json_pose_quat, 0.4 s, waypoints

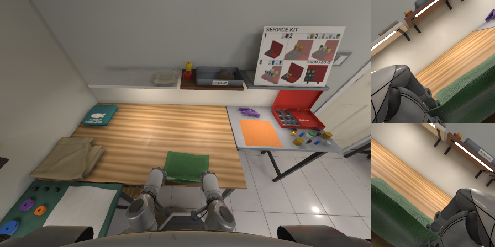R 334 -92 74, 36 1 -93, 93 1 36, 1, tips 16 36 135, 26 52 135, 3 54 135, -11 51 131. L 353 114 74, 36 -6 -93, -93 10 -37, 0, tips 16 -37 135, 26 -53 135, 3 -54 134, -11 -51 131. Base. Head 0 48. Camera 129 1 738, 67 0 -74, 0 -100 0
{"right": {"position": [0.334, -0.092, 0.074], "rotation": [0.124, 0.692, 0.698, 0.134], "gripper": 0.001, "thumb": [0.016, 0.036, 0.135], "index": [0.026, 0.052, 0.135], "middle": [0.003, 0.054, 0.135], "ring": [-0.011, 0.051, 0.131]}, "left": {"position": [0.353, 0.114, 0.074], "rotation": [0.118, -0.654, 0.733, -0.144], "gripper": 0.000, "thumb": [0.016, -0.037, 0.135], "index": [0.026, -0.053, 0.135], "middle": [0.003, -0.054, 0.134], "ring": [-0.011, -0.051, 0.131]}, "base": [0.000, 0.000, 0.000], "head": [-0.002, 0.839]}

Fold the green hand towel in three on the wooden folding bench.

{"right": {"position": [0.350, -0.096, 0.080], "rotation": [0.064, 0.703, 0.704, 0.076], "gripper": 0.000, "thumb": [0.023, 0.085, 0.109], "index": [0.017, 0.028, 0.122], "middle": [0.005, 0.041, 0.128], "ring": [-0.011, 0.052, 0.131]}, "left": {"position": [0.370, 0.111, 0.080], "rotation": [0.063, -0.662, 0.743, -0.081], "thumb": [0.023, -0.084, 0.109], "index": [0.017, -0.027, 0.122], "middle": [0.005, -0.043, 0.128], "ring": [-0.011, -0.052, 0.132]}}
